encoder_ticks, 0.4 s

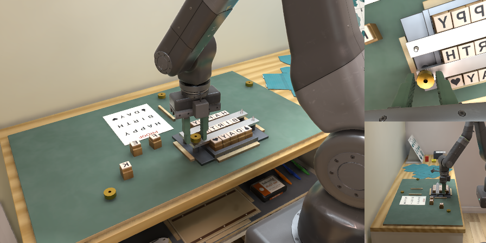R joints -20 33 110 0 37 30, 434 65 67, 0 0 -100, -19 -98 0, 32. Torso joints 482. Base. Camera -143 423 528, 74 -42 -52, -51 -86 -3
1824,2429,3294,2047,2468,2395,32,482,0,0,2048

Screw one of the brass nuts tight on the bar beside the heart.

1825,2429,3293,2048,2469,1820,32,482,0,0,2048
